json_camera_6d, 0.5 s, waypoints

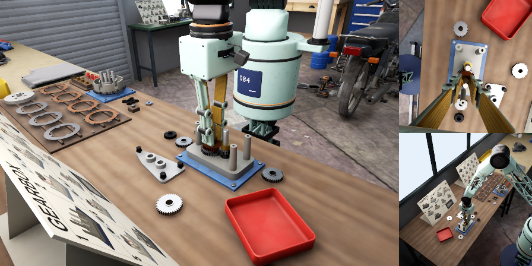R 33 1 682, 3 86 51, -69 39 -61, 22. Base. Camera 1245, -3 -86 -50
{"arm": {"position": [0.033, 0.001, 0.682], "rotation": [0.723, 0.327, -0.609, -0.690, 0.386, -0.612], "gripper": 0.022}, "base": [0.000, 0.000, 0.000]}

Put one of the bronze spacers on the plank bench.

{"arm": {"position": [0.032, -0.026, 0.666], "rotation": [0.722, 0.327, -0.609, -0.690, 0.387, -0.611], "gripper": 0.000}, "base": [0.000, 0.000, 0.000]}
